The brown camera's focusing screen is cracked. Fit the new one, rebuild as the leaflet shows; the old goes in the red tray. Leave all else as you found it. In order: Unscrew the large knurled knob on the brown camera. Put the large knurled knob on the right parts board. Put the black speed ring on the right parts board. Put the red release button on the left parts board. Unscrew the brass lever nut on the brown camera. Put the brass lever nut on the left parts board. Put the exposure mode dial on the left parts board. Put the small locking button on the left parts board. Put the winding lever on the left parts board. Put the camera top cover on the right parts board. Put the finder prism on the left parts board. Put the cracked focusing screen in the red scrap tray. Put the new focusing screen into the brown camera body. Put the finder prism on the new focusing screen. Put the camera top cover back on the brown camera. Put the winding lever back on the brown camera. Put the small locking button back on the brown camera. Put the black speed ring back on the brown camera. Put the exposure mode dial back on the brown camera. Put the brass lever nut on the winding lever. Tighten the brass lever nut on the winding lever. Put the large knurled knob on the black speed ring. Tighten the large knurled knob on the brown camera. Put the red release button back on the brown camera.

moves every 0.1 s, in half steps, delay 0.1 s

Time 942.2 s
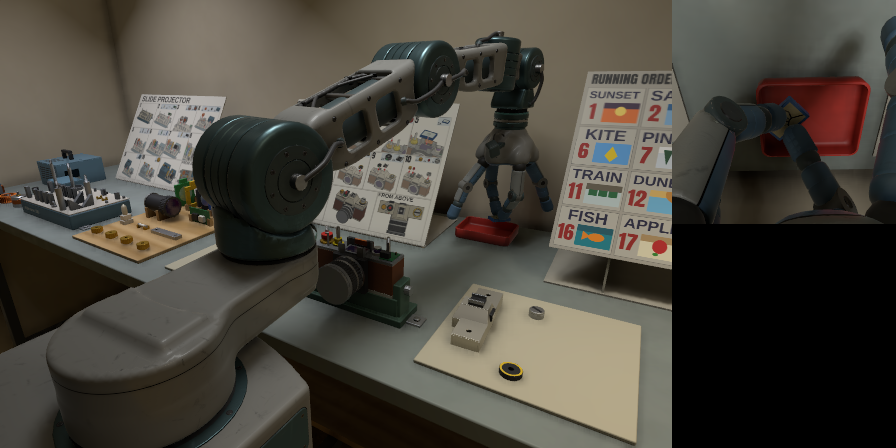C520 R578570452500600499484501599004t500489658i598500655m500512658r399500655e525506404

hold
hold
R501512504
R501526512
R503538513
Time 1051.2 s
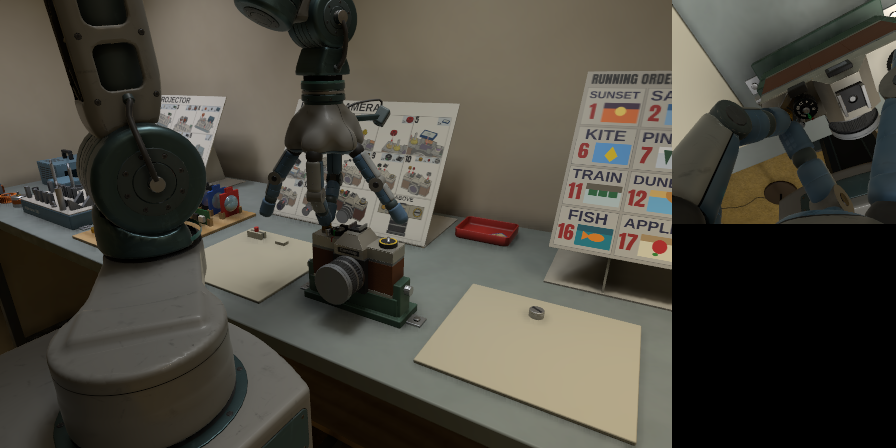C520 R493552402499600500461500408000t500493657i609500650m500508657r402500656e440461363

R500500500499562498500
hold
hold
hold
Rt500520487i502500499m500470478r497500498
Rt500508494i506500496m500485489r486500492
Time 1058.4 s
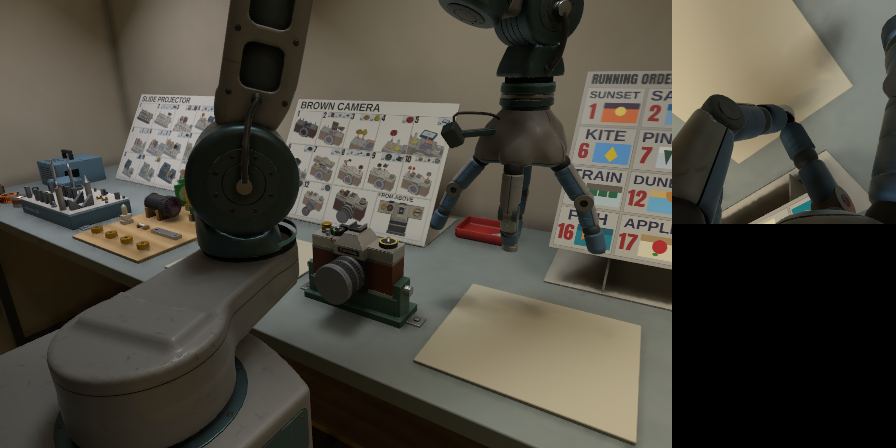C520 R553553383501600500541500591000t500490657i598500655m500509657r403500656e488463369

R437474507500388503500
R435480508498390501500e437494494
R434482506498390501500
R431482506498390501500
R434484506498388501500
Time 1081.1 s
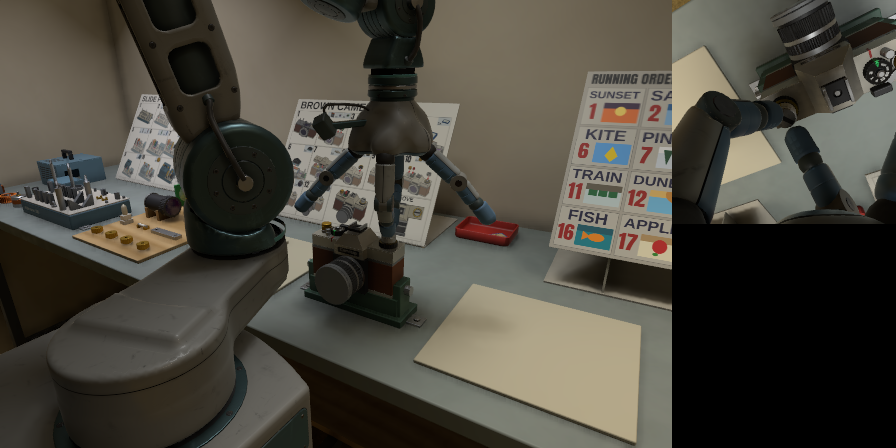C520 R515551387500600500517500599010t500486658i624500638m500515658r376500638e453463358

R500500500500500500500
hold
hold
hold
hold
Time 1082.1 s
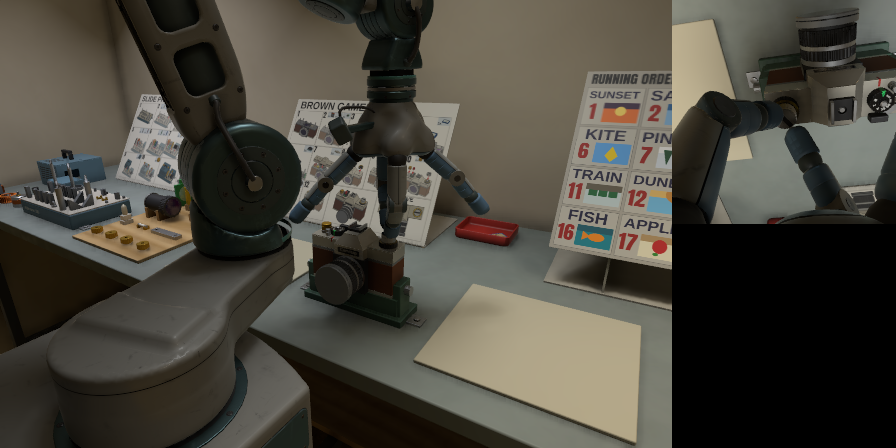C520 R515551387501600500496500600010t500486658i624500638m500515658r376500638e453464357

Rt500506499m500494499
Rt500504498m500494497
Rt500509495i495500504m500487492r502500502
Rt500513492i493500506m500480487r505500504
Rt500515491m500478486r507500506
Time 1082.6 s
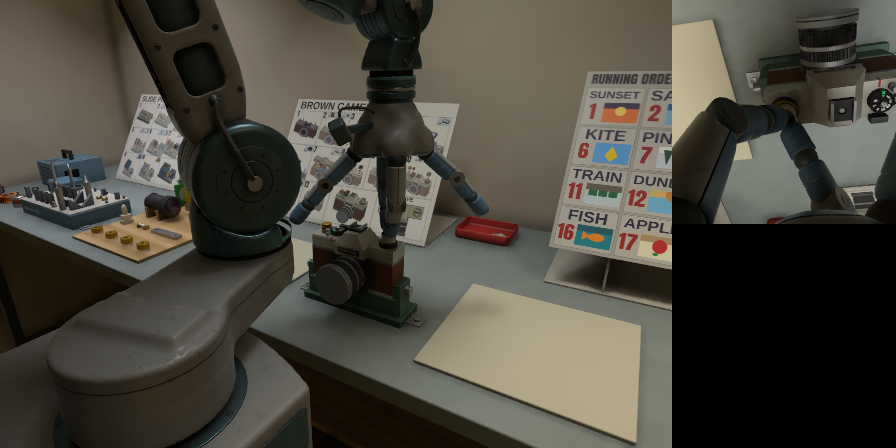C520 R515551387501600500496500600000t500490658i622500640m500510658r377500639e453464357

Ri493500505r507500505
Ri493500505r507500505
Ri493500505r507500505
Ri493500505r507500504
Ri493500505r506500504
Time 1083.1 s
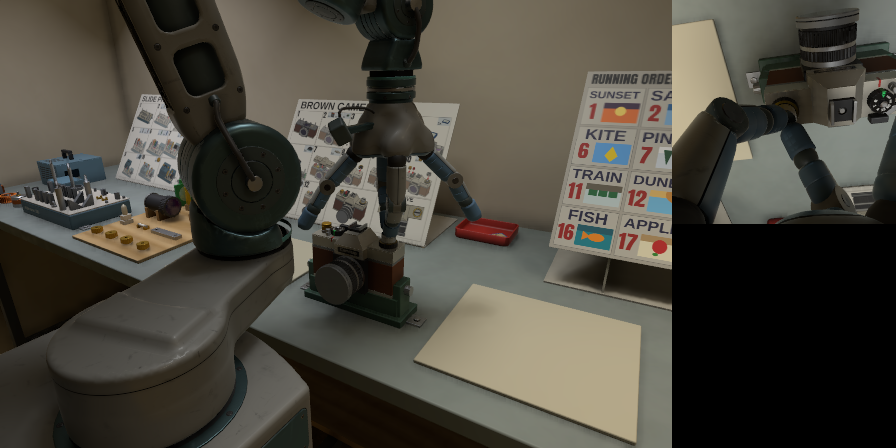C520 R515551387501600500496500600000t500491658i612500647m500510658r387500646e453464357

Ri493500504r506500504
R500502500500522503500t500520486i493500504m500470478r503500502
R500502500500562503500t500523484i493500504m500466474r504500503
R498502501500592500500i493500504r504500503
R498502501499604498500r505500503
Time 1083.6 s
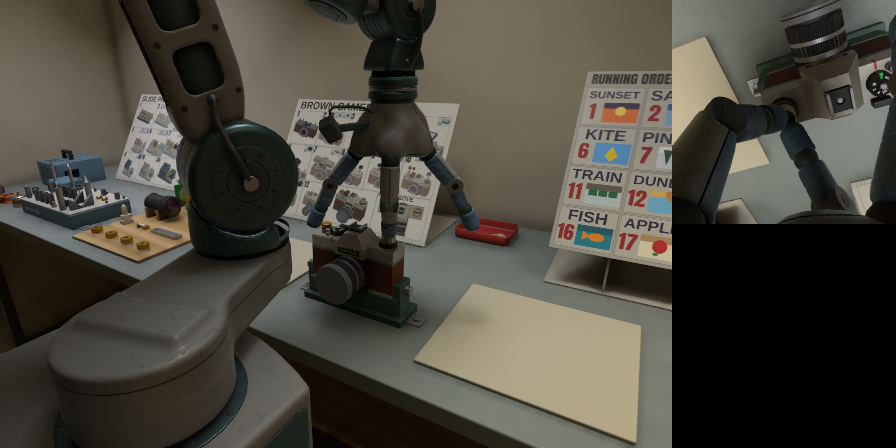C520 R515551387499600500524500597000t500490657i602500654m500509658r394500651e454463358

R498502501500604500500r506500503
R498502501500604500500r507500503
R498502501500604500500
R500502503500604500500
R501502502501602502500
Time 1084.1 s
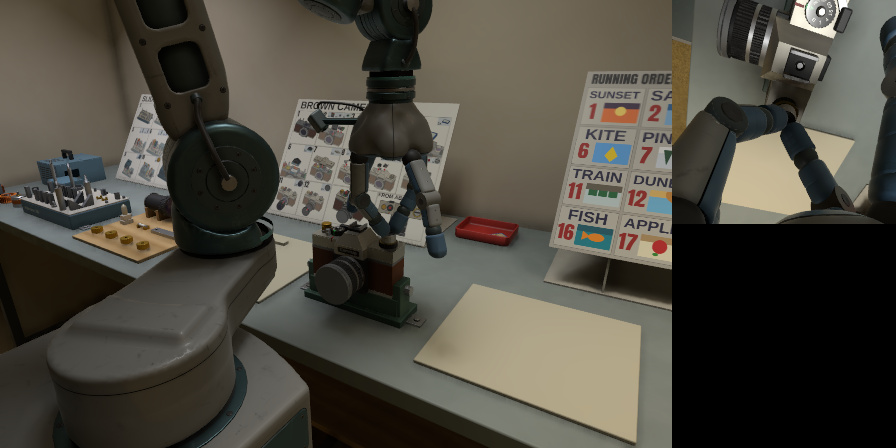C520 R515551387500600500593500537000t500490657i598500656m500510658r402500655e452462361

R501502502501602502500
R501502502500602500500
R500502503500602500500
R501502502502604499500
R501502502502604499500
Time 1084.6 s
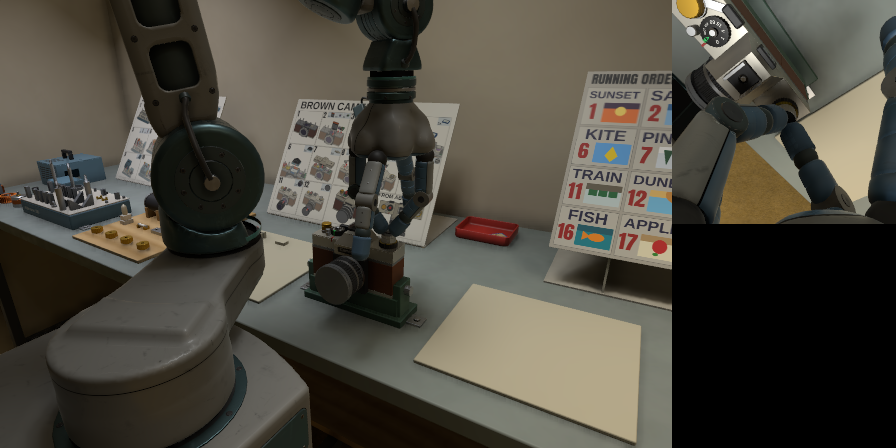C520 R515551387500600500585500447000t500490657i598500656m500510658r403500655e452462364

R501502502500604500500
R501502502500602500500
R501502502500602500500
R501502502502602499500
R503502500502604499500
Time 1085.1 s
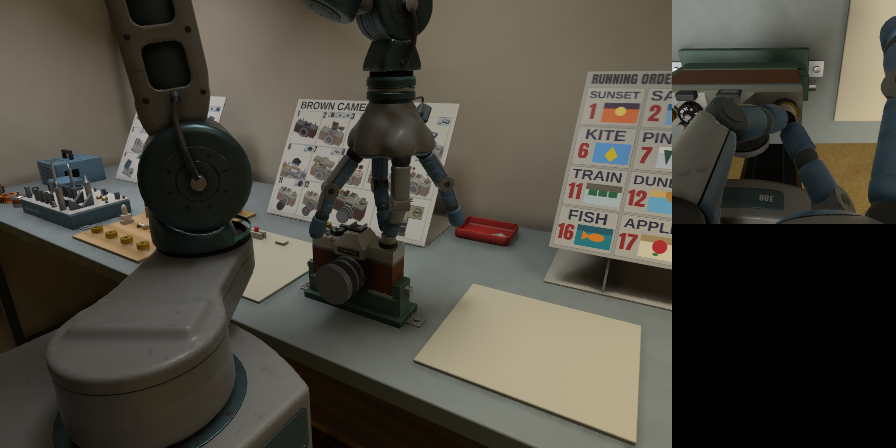C520 R515551387500600499517499401000t500490657i598500656m500510658r403500655e451461365

R503502500500604500500
R503502500500604500500
R503502500500602500500
R502502499500580497500
R502502499500542497500
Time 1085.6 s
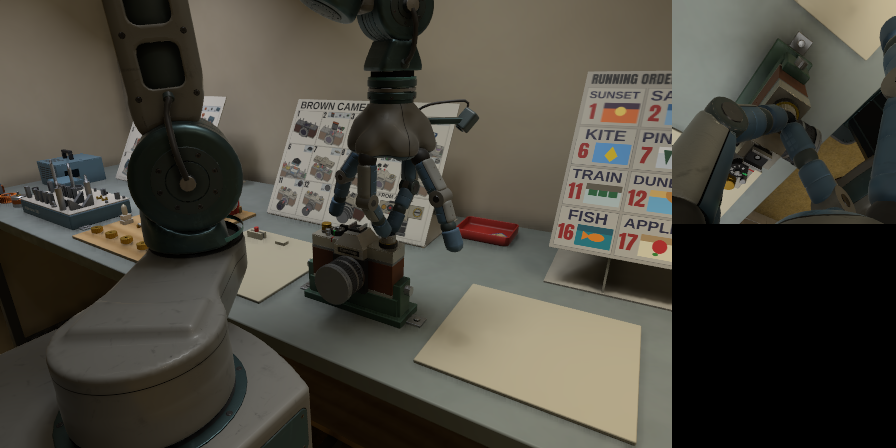C520 R515551388499600500425499434000t500490657i598500656m500510658r403500655e451461366

R502502499500512500500
hold
hold
R500500500500500500500
hold
hold
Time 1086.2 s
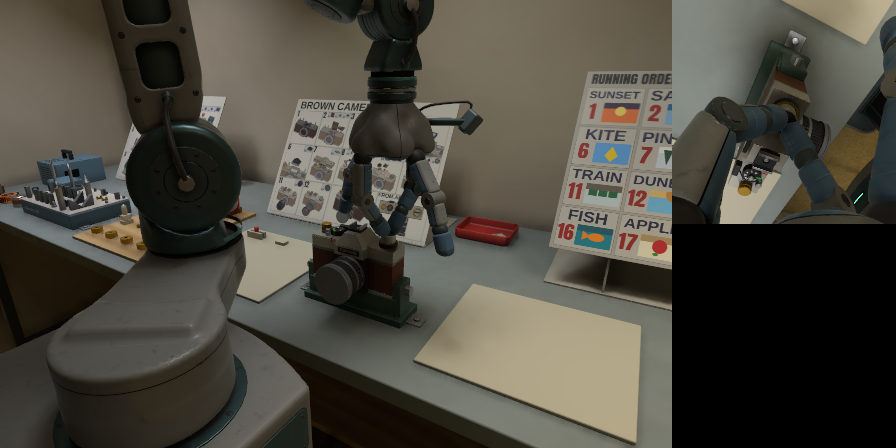C520 R515551388499600500418499442000t500490657i598500656m500510658r403500655e451461366

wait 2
Rt500519488i504500498m500472480r495500498
Rt500507494i514500492m500487491r485500492
Rt500497499i520500488m500502498r478500487
Rt500495500m500505500r483500489
Rt500495501i513500490m500506501r487500490
R500498500500496500500i508500493r492500493
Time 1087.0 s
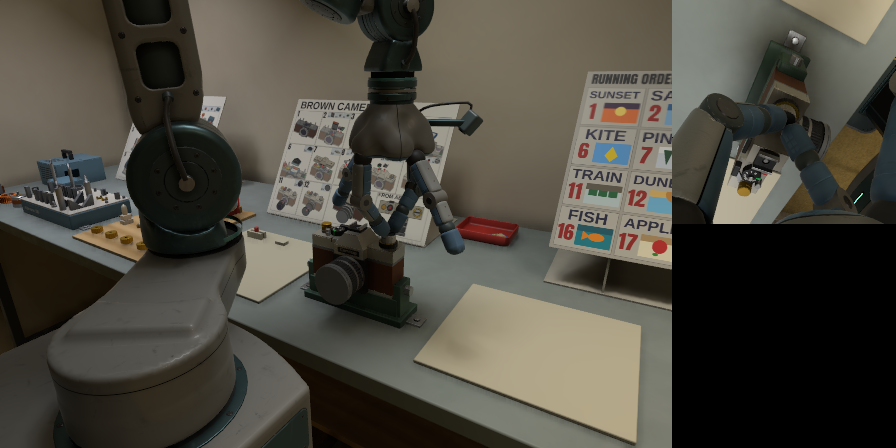C520 R515552388499600500418499442001t500489656i612500648m500510656r387500647e451461366

R500498500502462499500t500499501i506500494m500502501
R502498499502418499500
R502498499500390500500
R500498500500384500500
R500498500500384500500
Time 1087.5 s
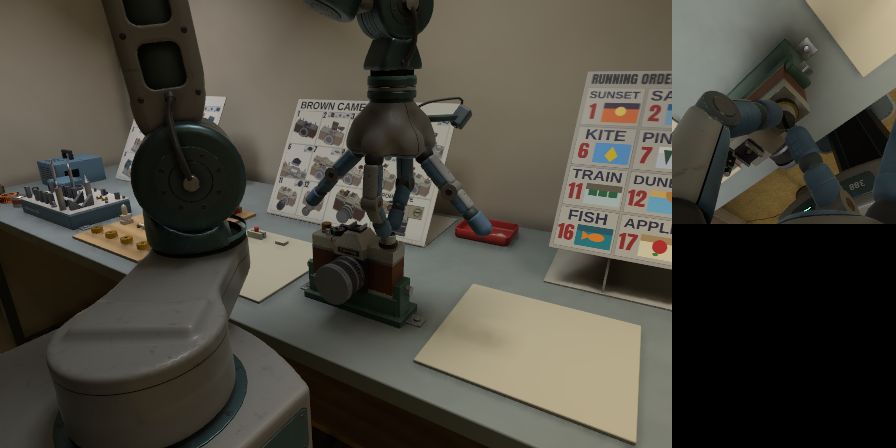C520 R515551387500600500456500410011t500485658i623500639m500515658r377500638e451461366

R500498500500384500500
R500500500500384500500
R500500500500384500500
R502500499500384500500
R500500500500384500500
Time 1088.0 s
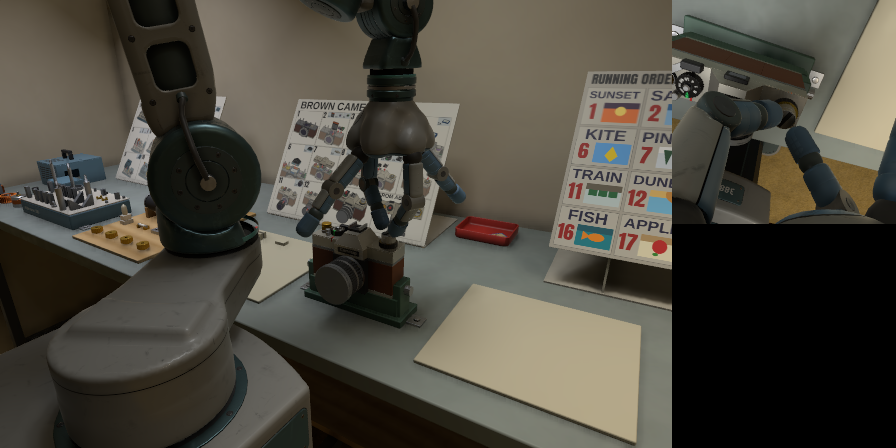C520 R515551388500600500557500418011t500485658i624500639m500515658r376500638e451462364

R500502500500384500500
R500502500500384500500
R500504500500384500500
R502504499500388500500t500505500m500496500
R500504500500422500500t500506500m500494500
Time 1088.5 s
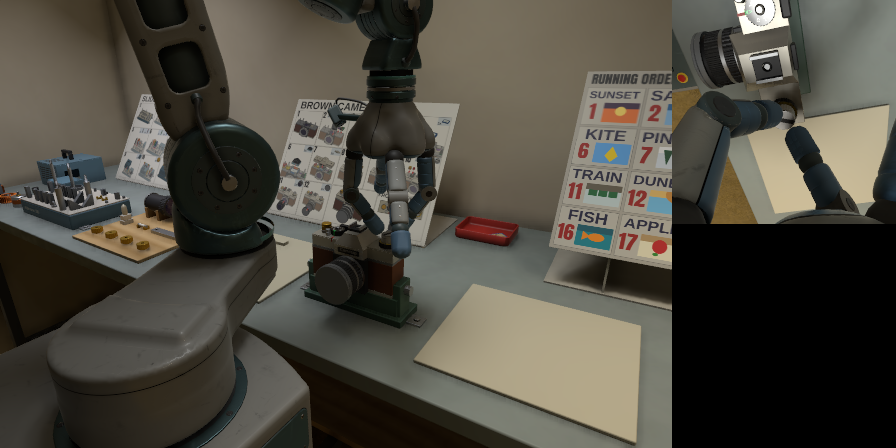C520 R515551388500600500600500499011t500485658i624500639m500515658r376500638e452462361

R500502500500466500500t500506500e502498503
Rt500507499m500494499
R501502502t500504498m500495498
Rt500509495i498500502m500487493r503500503
Rt500513492i495500505m500480488r507500506
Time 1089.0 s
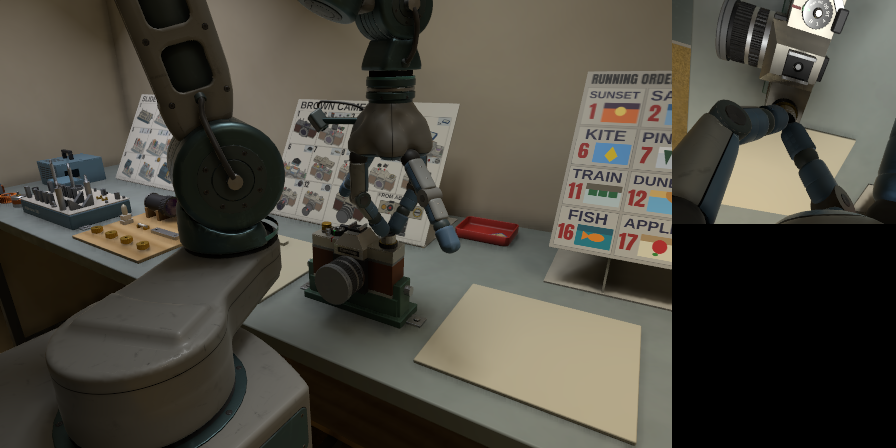C520 R515551387500600500590500544000t500491659i624500639m500510658r376500638e452462361

Rt500516491i493500506m500478486
Ri493500506r507500505
Ri493500506r507500505
Ri493500505r507500505
Ri494500504r507500505
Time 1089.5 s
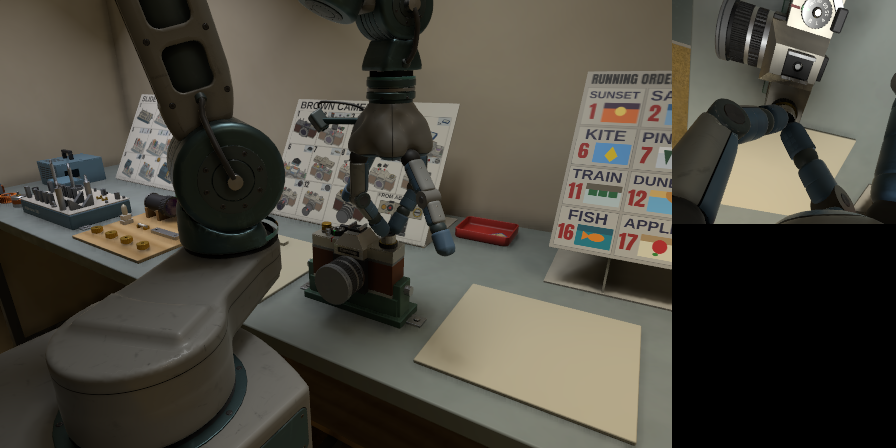C520 R515551387500600500590500544000t500491658i616500645m500510658r385500645e452462361

Ri496500503r507500505
Ri494500504r507500504
R503502500500518500500t500520487m500471480r507500504
R503502500500554500500t500524484i498500501m500466474r506500503
R502502499500588500500t500525483i499500500m500465473r506500503
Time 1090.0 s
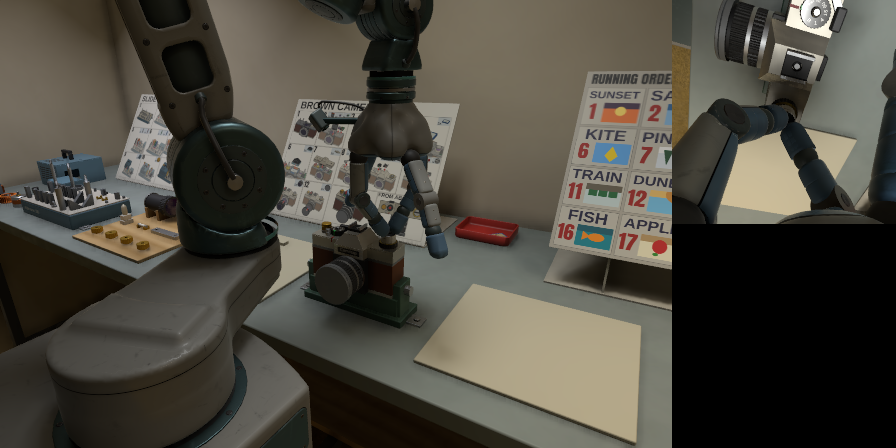C520 R515551387500600500592500540000t500491658i607500651m500510658r395500652e452462361

R502502499500602500500i499500500r505500503
R502502499500606500500i497500502r504500502
R502502499500606500500i495500503
R502502499500606500500
R502502499500606500500i498500501
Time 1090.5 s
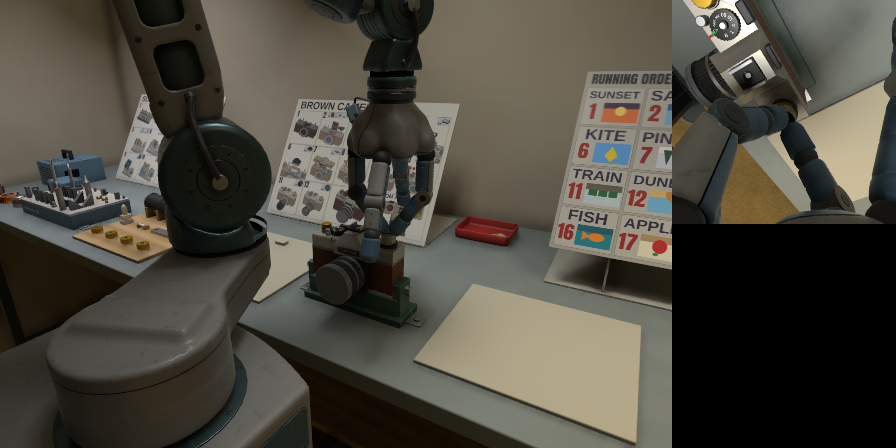C520 R515551387500600500591500458000t500491658i604500653m500510658r402500656e452462363

R502502499500606500500
R502502499500606500500
R500500500500500500500i499500500
hold
hold
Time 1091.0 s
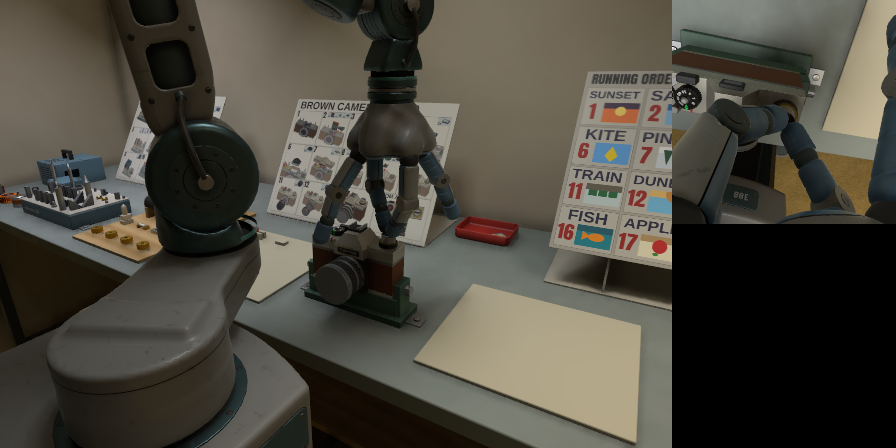C520 R515551388500600500546500411000t500491658i602500654m500510658r403500656e452461364

Ri497500501
hold
Ri497500501
Rt500521486i502500499m500469477r497500498
Rt500510493i512500493m500483489r486500492
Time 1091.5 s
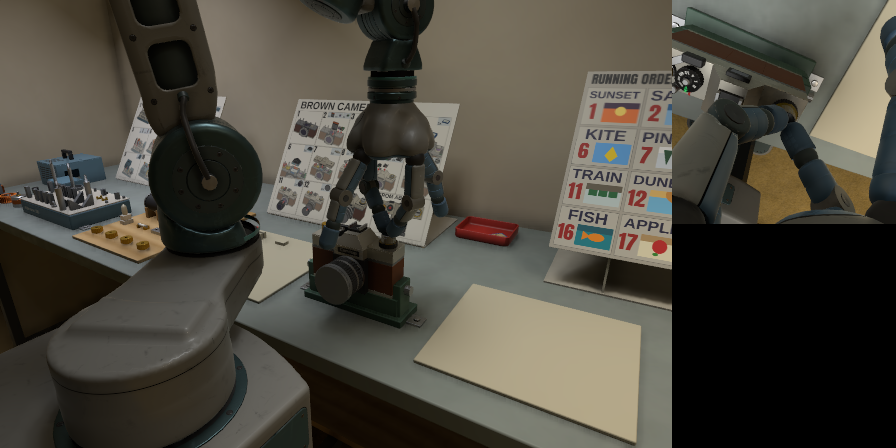C520 R515551388500600500554500416000t500491658i598500655m500510658r403500656e451461364

R500492500t500498498i522500486m500500497r479500487
R500478500t500495500i519500488m500505500r482500488
R500468500t500494501i513500491m500506500r487500490
R500472500t500495501i508500493m500505501r491500492
R502482499i505500495r494500496
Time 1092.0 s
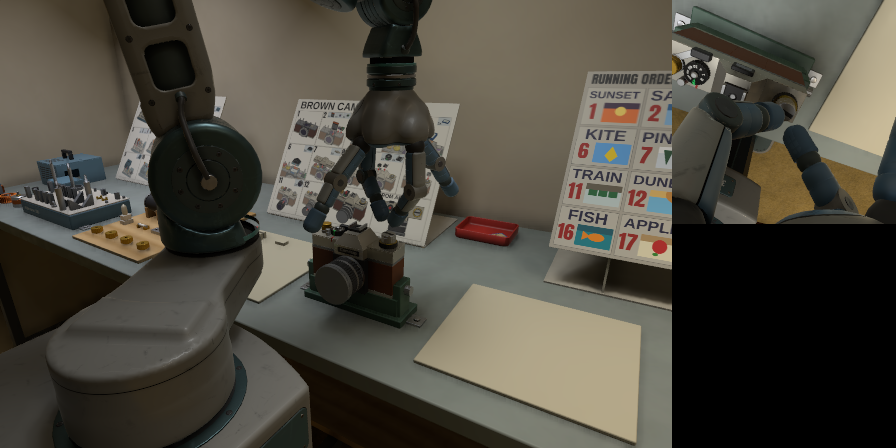C520 R515547388500600500555500416008t500486658i620500642m500514657r381500642e450462364

hold
R500498500
Ri501500500
hold
Rt500499501m500501501
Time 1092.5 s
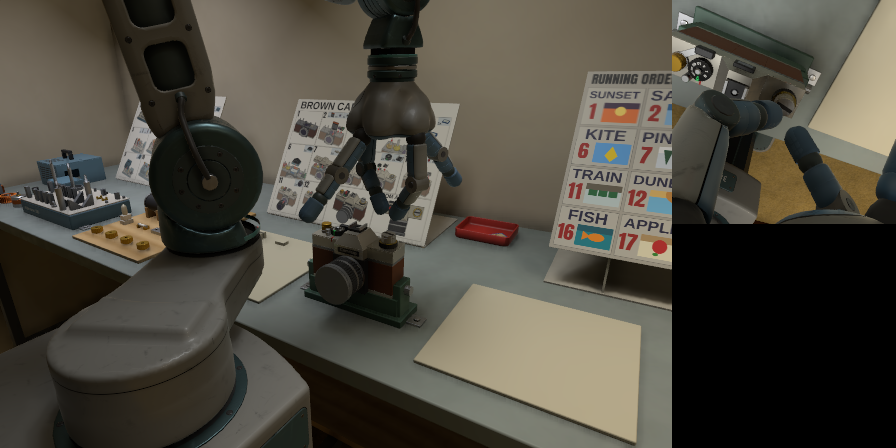C520 R515545387500600500555500416010t500485657i624500638m500514657r376500638e450462364

Rt500487505m500514505
Rt500461508m500540508
Rt500440504m500564504
Rt500438496m500565496
Rt500457492m500546492
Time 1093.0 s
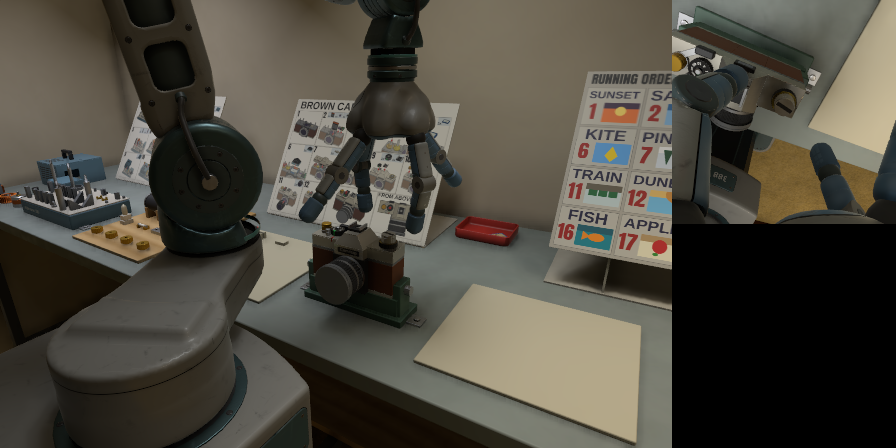C520 R515545387500600500555500416103t500437665i624500638m500559666r376500638e450462364

hold
Rt500493497
hold
R498498501t500507500m500494500
R492496509t500512500m500488500
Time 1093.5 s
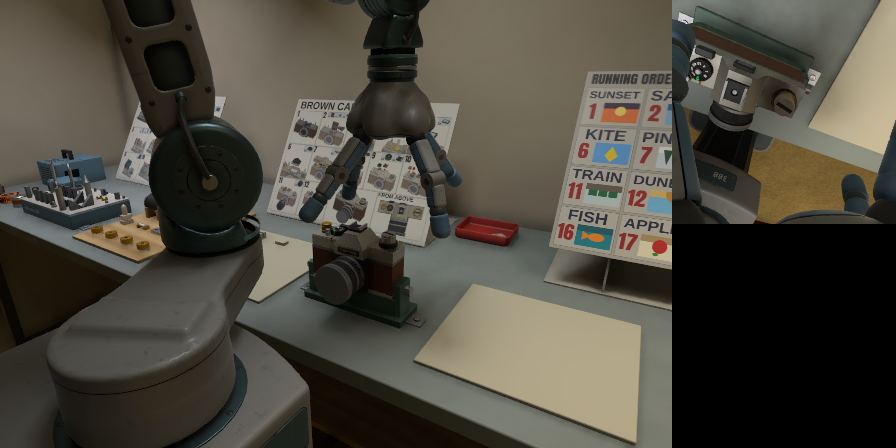C520 R515545387500600500555500416160t500407658i624500638m500593658r376500638e450462364

R482494522499494498500t500511500
R465498543499476498500t500510499m500490499
R451502561500456500500t500511500m500489500
R443506573500432500500t500511500m500489500
R440508575500414500500t500512500m500488500
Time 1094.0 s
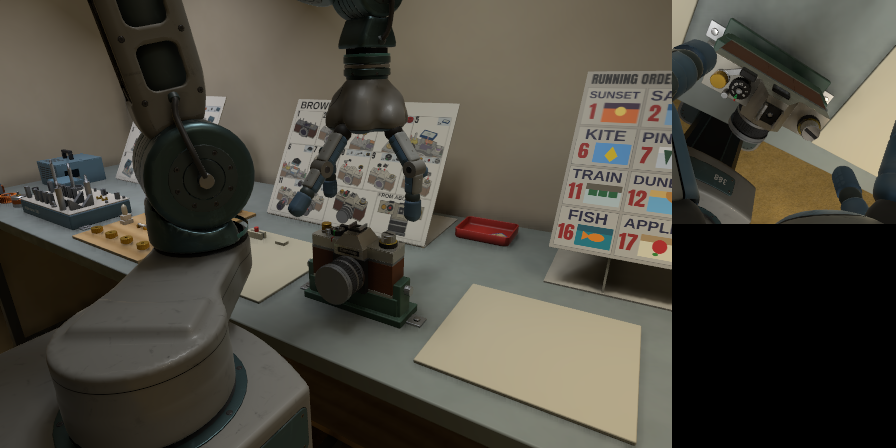C520 R508545396500600500568500426135t500423658i624500638m500578658r376500638e447462362

R438510577501402502500t500511500m500489500
R440512575501400502500t500511500m500489500
R441512574501400502500t500512500m500489500
R440512573501400502500t500512500m500489500
R439512574501400502500t500512500m500489500
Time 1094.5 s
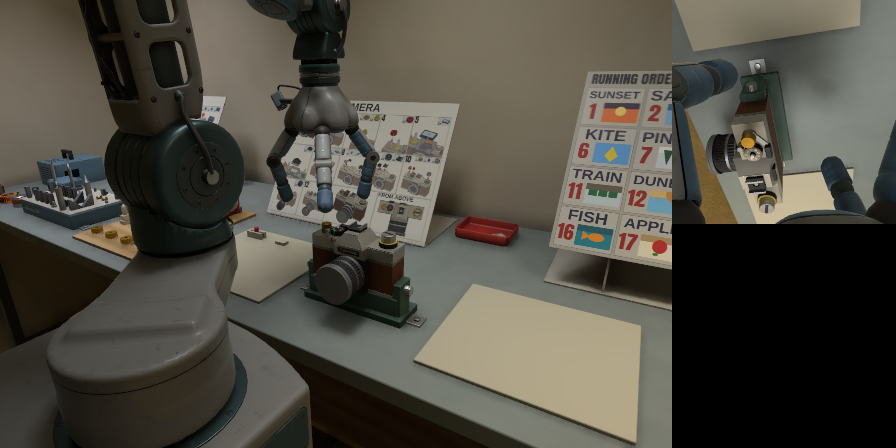C520 R491548418500600499599500513097t500443658i624500638m500560658r376500638e449461363

R440510575503400500500t500512493m500488500
R441512574501402502500t500512483m500488493
R441512574500402500500t500512476m500487484
R441512574500400500500t500512477m500488476
R440514573501400502500t500511485m500488475
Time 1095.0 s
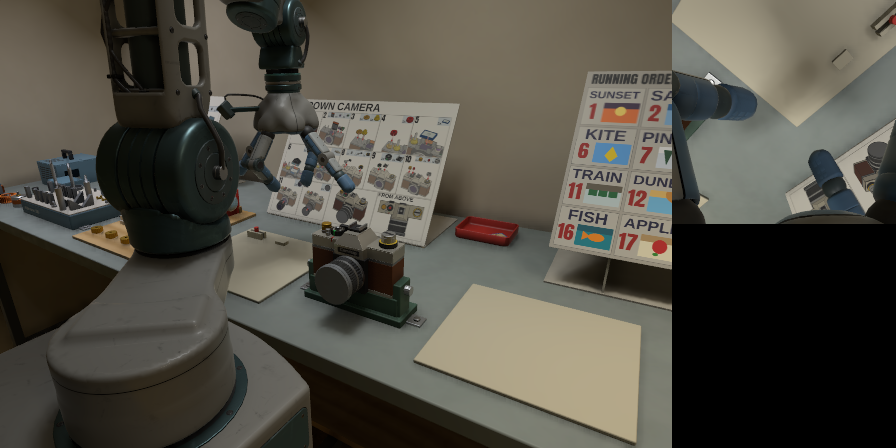C520 R477551435500600499558501581062t500462642i624500638m500543652r376500638e454461372

R442518571501402502500t500510493m500489483e499510557
R443526570501406502500t500511498m500490491
R445536566503418500500t500511500m500491497
R453546560503434500500t500505500m500488499
R462556548501460502500t500504500m500495500
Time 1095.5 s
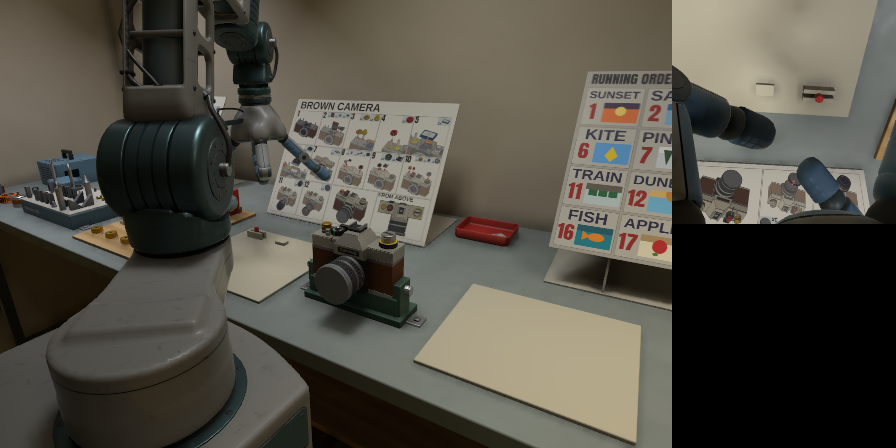C520 R461558456501600499470501595026t500480628i624500638m500525628r376500638e454464388

R471564538501482502500m500495500
R483566524503494500500t500502499m500498498
R491558512t500505496i497500503m500493494r502500502
R497542505t500502499i499500500m500497498r501500500
R498526501t500503497i497500503m500494496r503500502
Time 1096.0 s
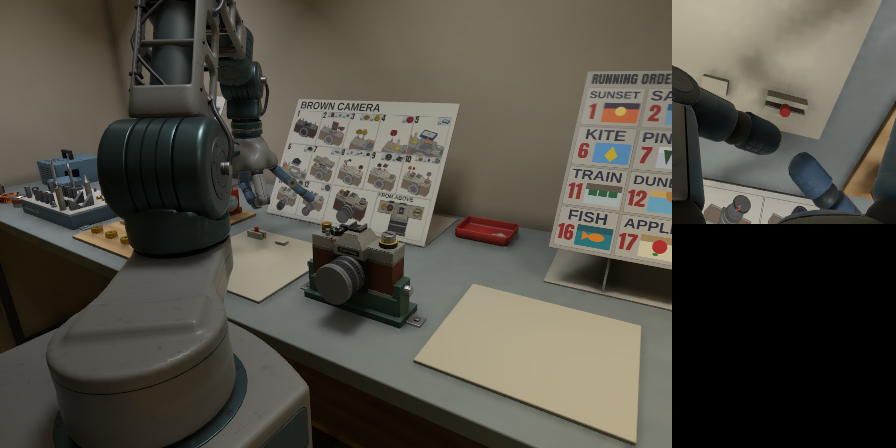C520 R455574463500600499457501590013t500485625i623500639m500517625r377500639e453470402

Rt500497502i502500498m500501503r499500499
R502502499t500497502
Ri502500498m500503504
hold
hold
R500504500
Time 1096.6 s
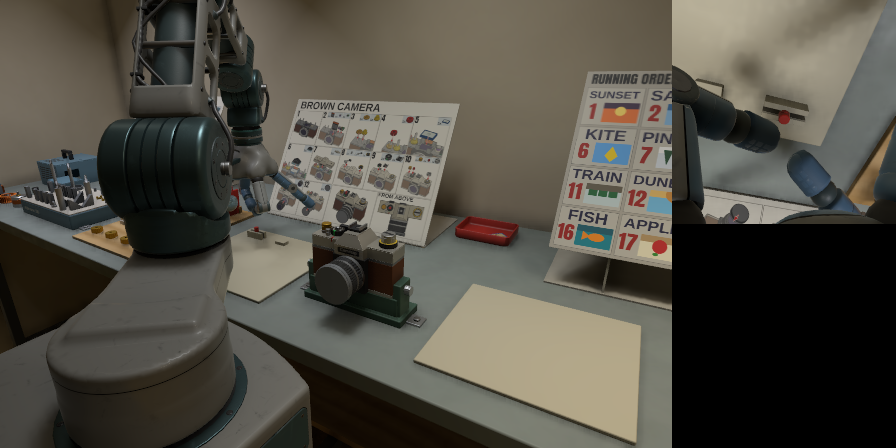C520 R455576463500600500457500590015t500483627i624500638m500517627r376500638e453471403

R500514500
R501524502
R502532499
R502532499
R500524500
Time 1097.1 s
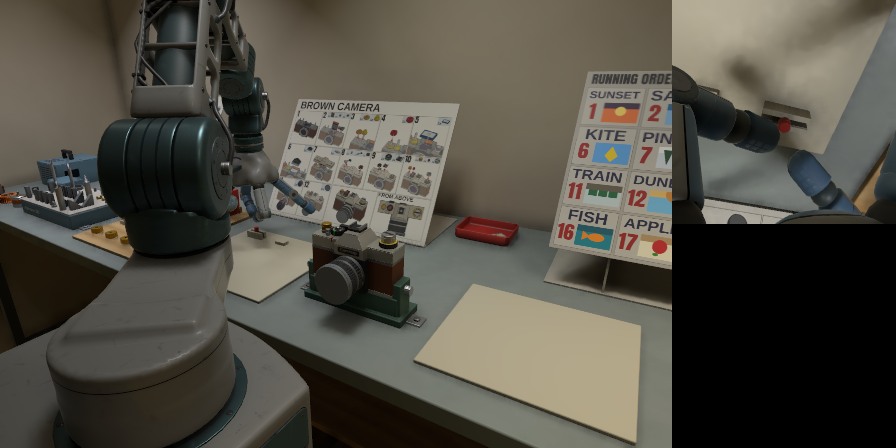C520 R455579464500600500457500590015t500483627i624500638m500517627r376500638e453472405

R500514500
R500508500
hold
hold
Rt500501500m500499500
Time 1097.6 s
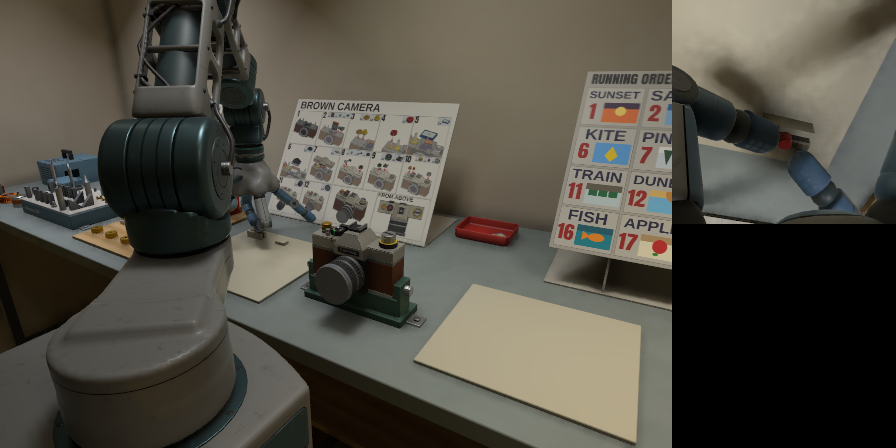C520 R455584464500600500457500590015t500483627i624500638m500517627r376500638e453474407

Rt500505500m500495500
hold
Rt500505500m500495500
Rt500505500m500495500
Rt500505500m500495500
Rt500505500m500495500
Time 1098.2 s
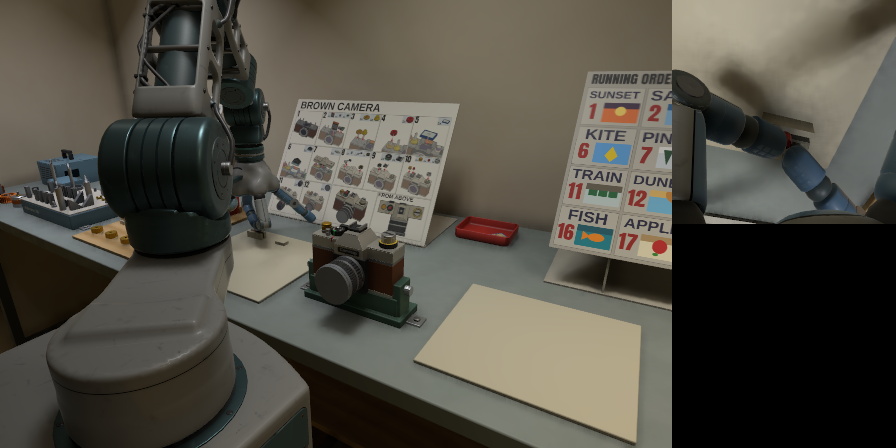C520 R455584464500600500457500590002t500490627i624500638m500511628r376500638e453474407

Rt500500499m500499499
Rt500501497i496500503m500497496r504500503
Ri493500506r507500506
Rt500503498m500496497
Ri493500505m500497498r507500505
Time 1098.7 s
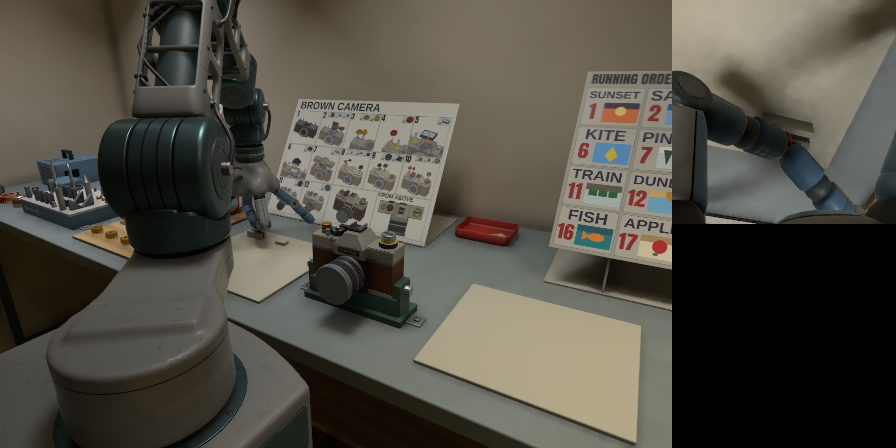C520 R455584464500600500457500590001t500490627i620500642m500510628r381500642e453474407

R500496500i493500505m500496497r507500505
R502484499i493500505r507500505
R502466496i494500504r507500505
R509440488i494500504r507500504
R515424478498502501500i493500504r507500504
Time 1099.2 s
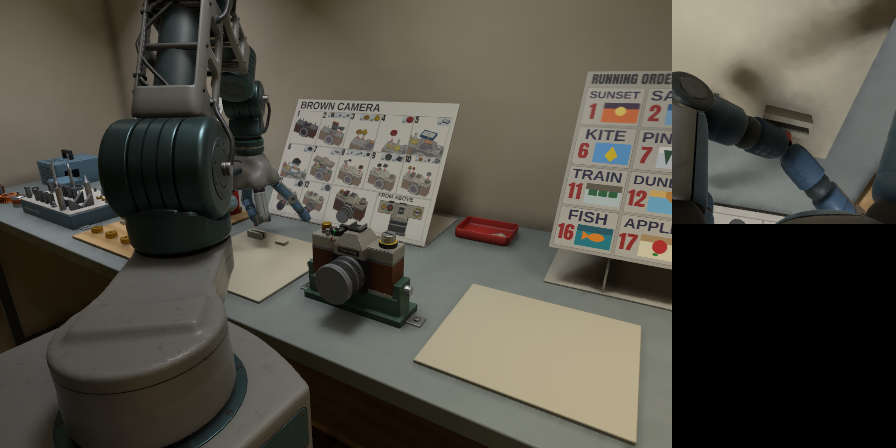C520 R455579463500600500457500590001t500490628i610500649m500510628r390500649e453472405

R527422461498504501500i494500504r506500503
R539430443498508501500
R552440424500516500500i497500502
R562448411499522498500e507472408
R567458401497526500500e503480406
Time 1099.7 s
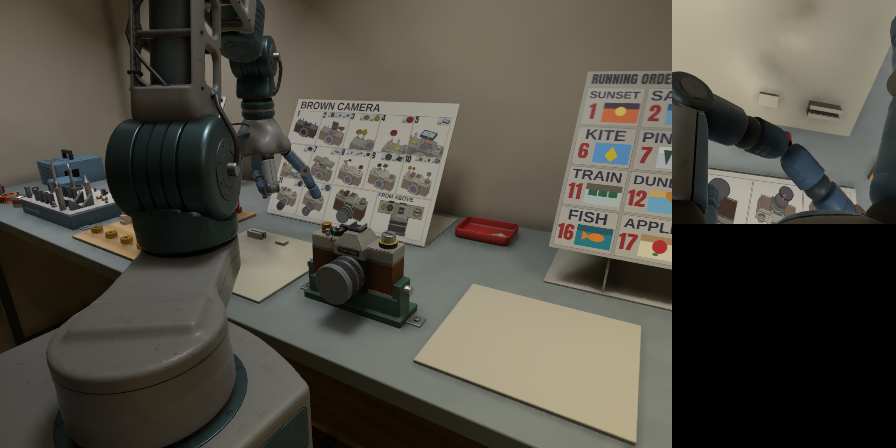C520 R465561449500600501465499594001t500490628i604500653m500510628r397500653e456463387

R569464397497528500500
R572466395497528500500
R574466393497528500500
R573470392497530500500
R572474395497528500500
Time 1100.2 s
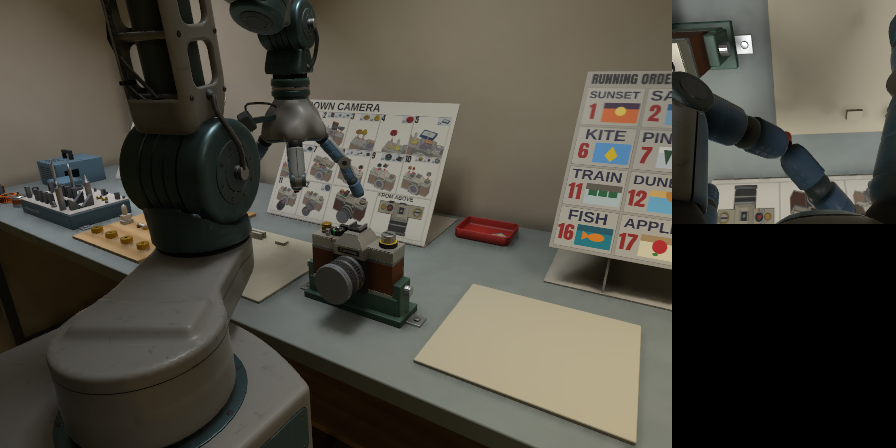C520 R483551422500600501489499599001t500490628i603500653m500510628r397500653e456461362

R566486402497524500500
R557502414497522500500
R543524438497516500500
R526538462497508500500
R512538483497504500500
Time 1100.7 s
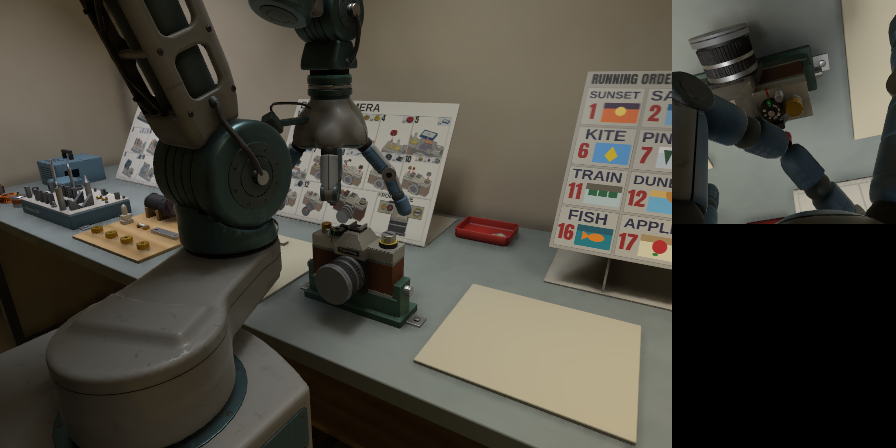C520 R497552401500600501507499600001t500490628i603500653m500510628r397500653e451465349

R502528493
R500514497
R500504500500500500500
hold
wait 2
R500502500e493498511
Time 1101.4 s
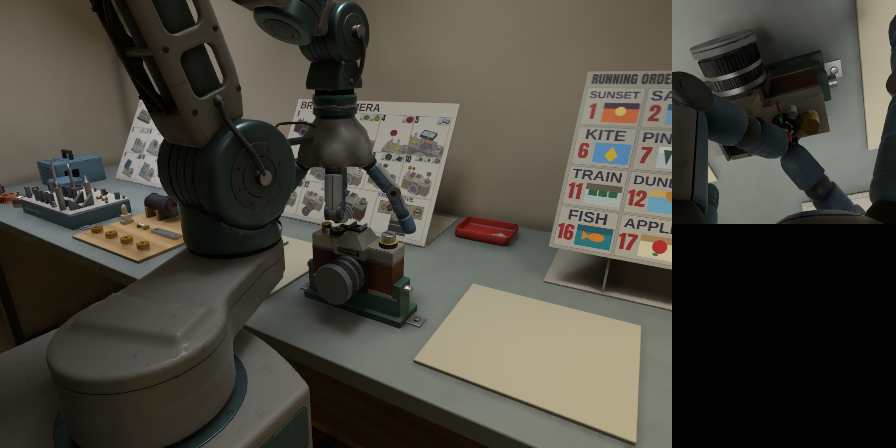C520 R498557399500600500509500600001t500490628i603500653m500510628r397500653e453464350

R500506500e490496516
R500508500e491496515
R502508499e494496512
R502506499e496498511
R500506500e496498508
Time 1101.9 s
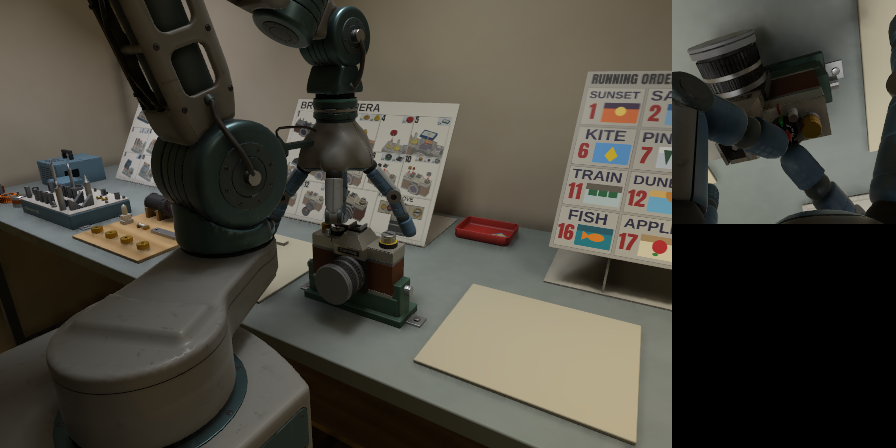C520 R498558399500600500509500600001t500490628i603500653m500510628r397500653e451464353

Re498498507
R500502500
hold
hold
R500504500t500503497m500495496
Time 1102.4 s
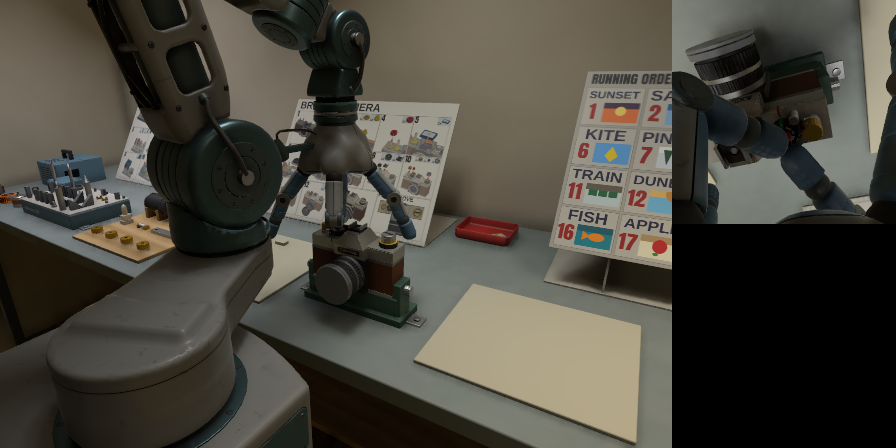C520 R498559399500600500509500600001t500490628i603500653m500510628r397500653e451463354

R500506500t500505495m500492493
R500508500t500506494i498500501m500490491r502500501e497498510
Ri497500502r503500502
Ri496500502r504500502
Rr504500502
